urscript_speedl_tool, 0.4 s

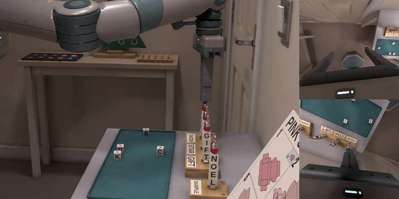R 149 322 1079, 0 100 0, -14 0 99, 3. L 80 154 1449, 0 100 0, 9 0 -100, 128. Camera 468, 0 29 96, 100 0 0

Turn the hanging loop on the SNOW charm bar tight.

speedl(in_tool([-0.002, 0.001, 0.000, -0.01, 0.00, 0.00]), a=5) # right
rq_move(208) # right
speedl(in_tool([0.000, 0.000, 0.000, 0.00, 0.00, 0.00]), a=5) # left
rq_move(0) # left
